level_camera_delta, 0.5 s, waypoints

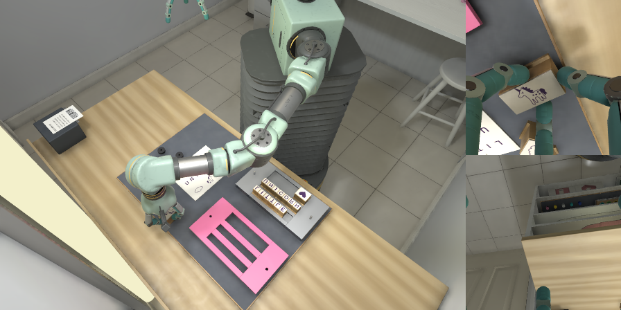R -181 646 1111, 0 100 0, 13 0 -99, 142, tips 0 -82 147, 71 41 147, -71 41 147. L -205 842 373, -1 100 0, -63 0 -77, 33, tips 0 24 146, 22 -11 146, -22 -12 146. Base. Camera 882, -1 82 57, 100 1 0

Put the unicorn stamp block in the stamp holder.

R500500500500500500500 L541457512499522500484t500496498i492503497m508502498
